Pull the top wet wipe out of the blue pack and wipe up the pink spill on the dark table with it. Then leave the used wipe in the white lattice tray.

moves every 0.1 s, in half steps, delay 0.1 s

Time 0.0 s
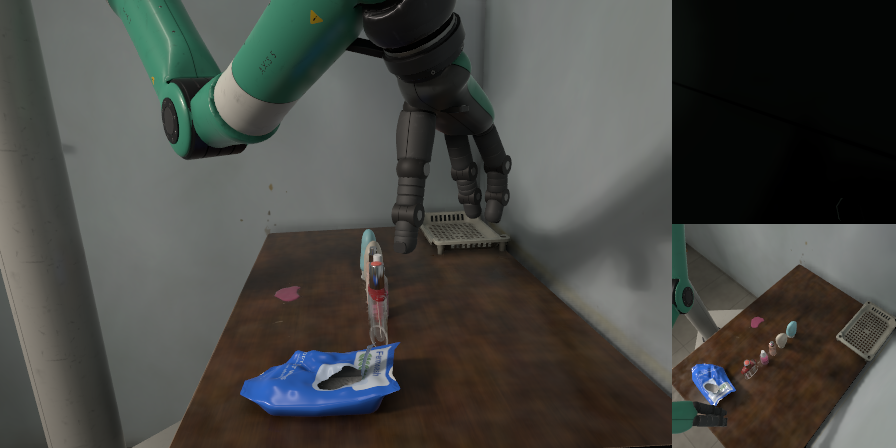C516 R527534365500600500570500571119t521486652i530630654m506630655

hold
Ri499500500m500498500
Ri497500500m500476498
Ri494500500m501446482
Ri493500499m502433454
Rm502452448
Rm502479463
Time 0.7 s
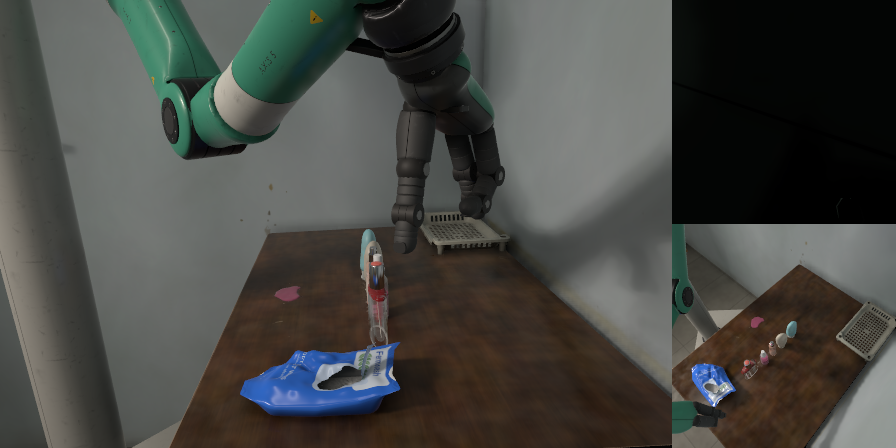C516 R527534365500600500570500571089t521486652i523627654m507565623

hold
Rm501498492
Ri499499500m500500494
R492504503499504498500t500506501i499494500
R482512509495508496500t500511501i500489500
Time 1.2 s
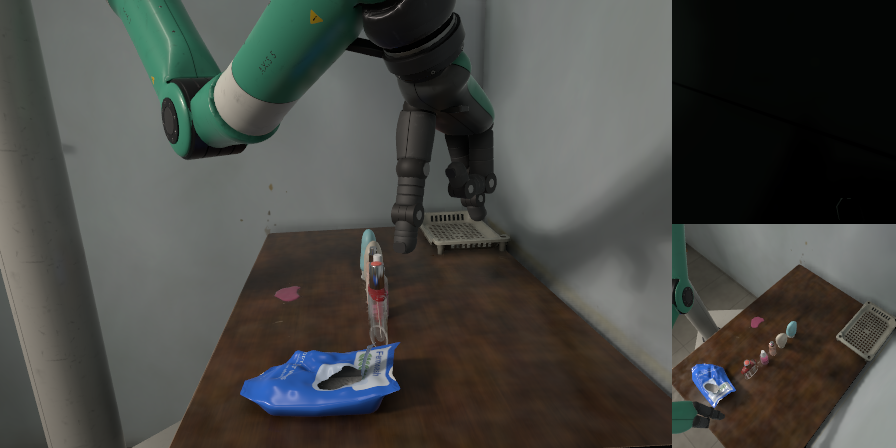C516 R527534365500600500571500571082t521486652i522623655m509554594

R467522517492514496500t500513501i500492499
R454530522490520493500t500513500i500495498
R446536525487524492500t500512500i500494499
R440540527486526491500t500512500i500489500
R437544529486526491500t500512500i500487500
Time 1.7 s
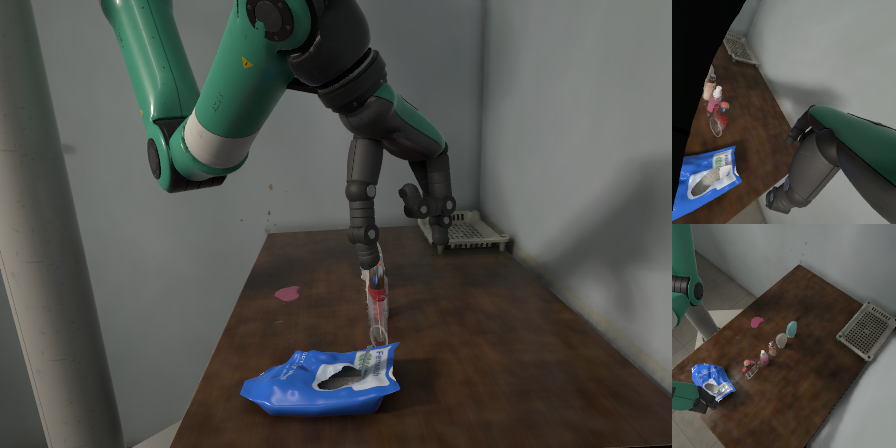C516 R516541370506599489582501557055t522506653i521609654m508555593

R437546529486526491500t500511500i500488500
R441554528486528491500t500510500i501488500
R446568528484526492500t500509500i501488500
R455574523487522492500t500509500i501488500
R466572518490518493500t500509500i500495500
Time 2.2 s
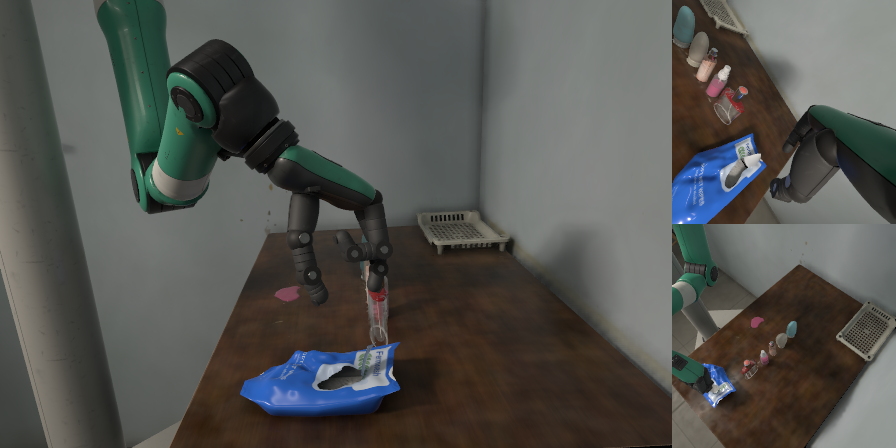C516 R500557377510596473594500534030t521522653i522589655m508555593

R476560511492514496500t500510500i500495500
R486546508493510498500t500501500i500496500
R492528503t501510498i502485497m500500497
Rt500503500i500499500m500499500
R500500500t501507499i501495499m500499500
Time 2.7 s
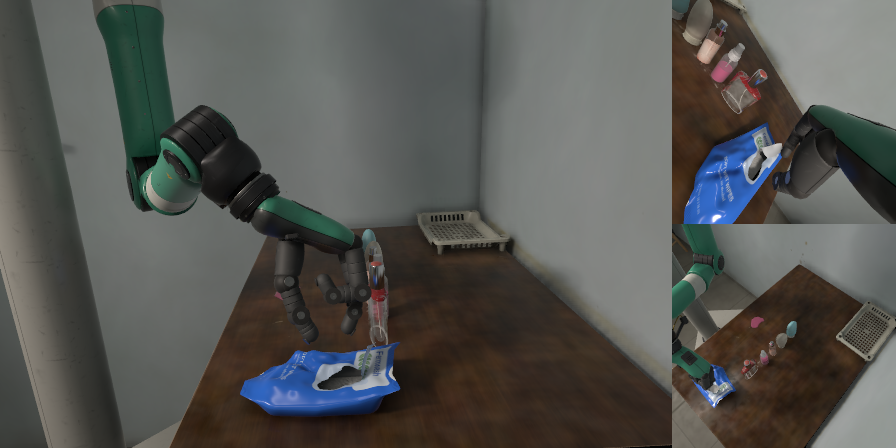C516 R495569379510594467597498525012t522533653i524576653m508555591

Rt501514497i502489497m500500497
Rt499499501i499504501m500501501
R502512499
R503532500500502500500t499492502
R506546501m500500501
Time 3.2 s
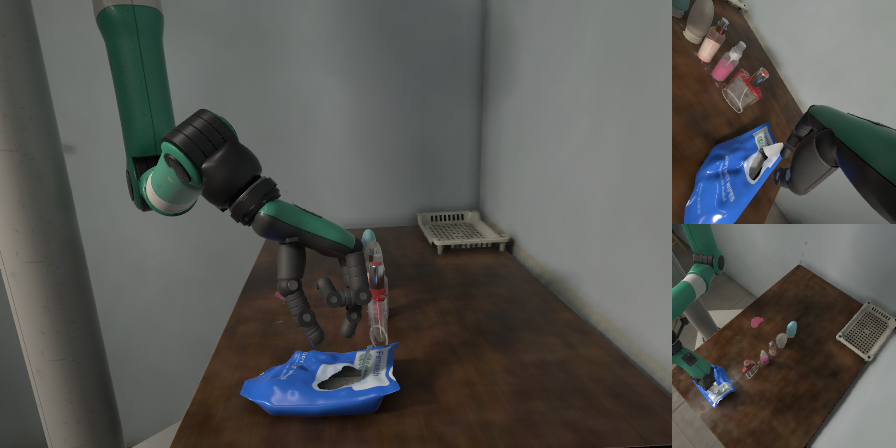C516 R495571379510594467597498525011t521536653i523580655m508555593

R506552501500502500500i500501500
R506552501
R504546502
R504538502
R504532502
